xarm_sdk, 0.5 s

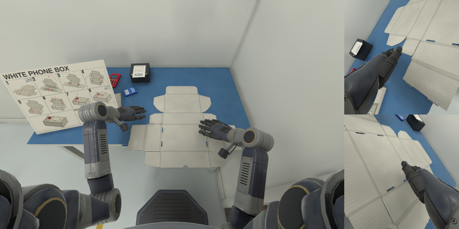R 379 -194 833, 0 -1 -100, 85 53 0, 27, tips 55 104 74, 26 138 104, 4 153 102, -17 145 97, -40 123 85. L 455 202 849, -5 6 -100, -85 53 8, 30, tips 56 -104 74, 27 -144 97, 4 -153 102, -18 -145 98, -40 -121 88. Base. Head 0 55. Camera 104 0 1444, 57 0 -82, 0 -100 0
right.set_servo_cartesian([379.0, -193.7, 832.9, 180.0, 0.4, 121.9])
right.set_gripper_position(238)
right.move_thumb(55.3, 103.7, 74.3)
right.move_index(25.9, 137.8, 103.6)
right.move_middle(4.4, 153.3, 102.3)
right.move_ring(-17.4, 145.1, 97.4)
right.move_little(-39.9, 122.7, 85.4)
left.set_servo_cartesian([454.7, 201.9, 848.6, 175.5, 1.5, -122.1])
left.set_gripper_position(264)
left.move_thumb(55.8, -103.5, 74.2)
left.move_index(27.0, -143.6, 97.0)
left.move_middle(4.1, -153.0, 102.2)
left.move_ring(-17.6, -145.0, 97.7)
left.move_little(-39.8, -121.1, 87.7)
base.move(0.0, 0.0, 0.0)
head.move(0.0, 55.0)

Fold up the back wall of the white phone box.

right.set_servo_cartesian([359.9, -101.5, 780.3, 160.2, 3.6, 131.1])
right.set_gripper_position(250)
right.move_thumb(55.5, 103.7, 74.1)
right.move_index(26.9, 143.4, 97.0)
right.move_ring(-17.4, 145.2, 97.3)
right.move_little(-40.0, 122.4, 85.8)
left.set_servo_cartesian([506.1, 213.8, 828.3, 190.9, 5.8, -131.8])
left.set_gripper_position(266)
left.move_thumb(55.8, -103.5, 74.1)
left.move_index(27.1, -143.7, 96.9)
left.move_ring(-18.1, -145.2, 97.1)
left.move_little(-40.0, -122.9, 84.9)
